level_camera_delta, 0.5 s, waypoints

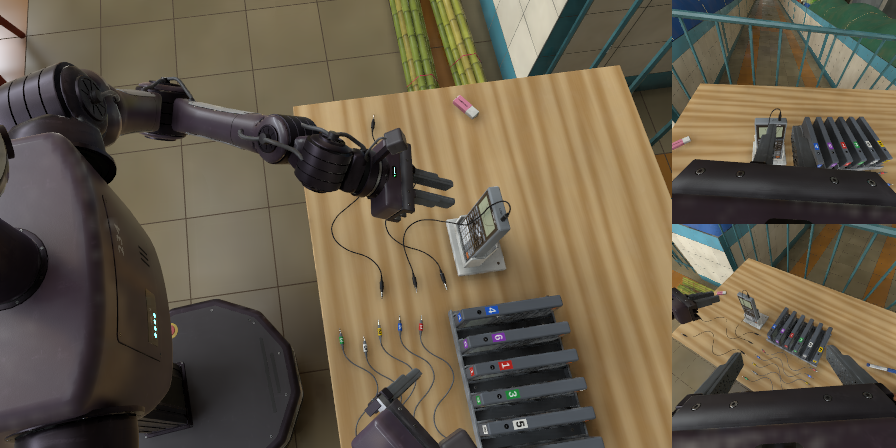R 124 658 21, 52 73 44, 67 -3 -74, 110. L 168 814 360, 89 46 -1, 0 -4 -100, 19. Base. Camera 1141, 0 93 36, 100 0 0

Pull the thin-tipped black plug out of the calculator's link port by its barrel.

R500500500500500500500 L566560485503470516500 B500500500
